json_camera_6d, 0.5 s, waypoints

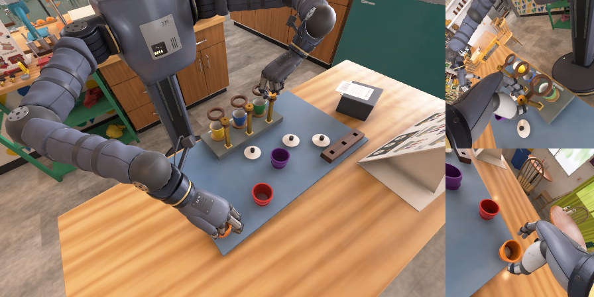R -10 175 500, 10 62 78, 92 23 -31, 71, tips 15 4 124, 24 90 126, 6 90 125, -10 41 66, -21 39 60. L 164 -184 670, 10 61 78, 95 -30 11, 20, tips 15 -28 125, 23 -63 125, 6 -64 126, -10 -42 56, -22 -42 51. Base. Camera 589, -10 -62 -78
{"right": {"position": [-0.010, 0.175, 0.500], "rotation": [0.371, -0.750, 0.548, 0.923, 0.234, -0.306], "gripper": 0.071, "thumb": [0.015, 0.004, 0.124], "index": [0.024, 0.090, 0.126], "middle": [0.006, 0.090, 0.125], "ring": [-0.010, 0.041, 0.066], "little": [-0.021, 0.039, 0.060]}, "left": {"position": [0.164, -0.184, 0.670], "rotation": [-0.303, -0.730, 0.613, 0.948, -0.298, 0.113], "gripper": 0.020, "thumb": [0.015, -0.028, 0.125], "index": [0.023, -0.063, 0.125], "middle": [0.006, -0.064, 0.126], "ring": [-0.010, -0.042, 0.056], "little": [-0.022, -0.042, 0.051]}, "base": [0.000, 0.000, 0.000]}

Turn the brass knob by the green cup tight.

{"right": {"position": [-0.010, 0.174, 0.500], "rotation": [0.371, -0.749, 0.548, 0.923, 0.234, -0.306], "gripper": 0.071, "thumb": [0.015, 0.004, 0.124], "index": [0.024, 0.090, 0.125], "middle": [0.006, 0.090, 0.125], "ring": [-0.010, 0.041, 0.065], "little": [-0.021, 0.039, 0.059]}, "left": {"position": [0.164, -0.185, 0.671], "rotation": [-0.903, -0.270, 0.335, 0.417, -0.739, 0.529], "gripper": 0.037, "thumb": [0.015, -0.021, 0.125], "index": [0.023, -0.072, 0.126], "middle": [0.006, -0.073, 0.126], "ring": [-0.010, -0.041, 0.062], "little": [-0.021, -0.040, 0.057]}, "base": [0.000, 0.000, 0.000]}
